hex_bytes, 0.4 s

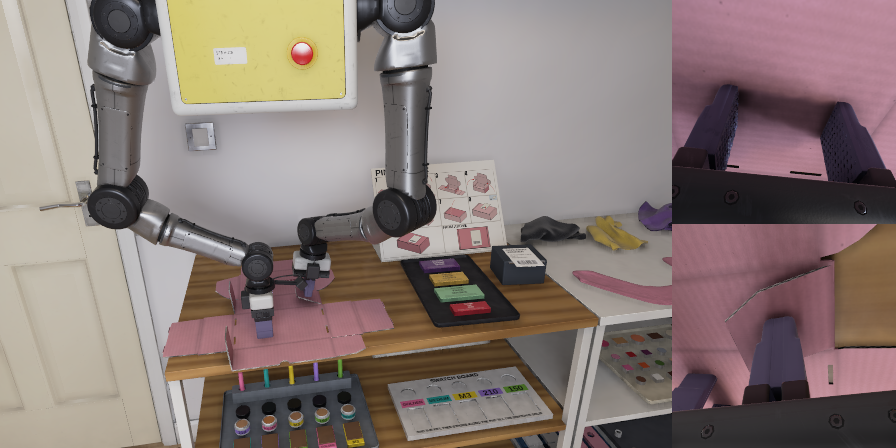R -97 643 1141, -17 99 -3, 97 17 16, 0. L -198 662 1009, 0 100 0, 16 0 -99, 64. Base. Camera 677, -1 37 93, 100 3 0

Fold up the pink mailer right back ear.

8077F58908B980A7FEFFB80080080080080080052D800800800
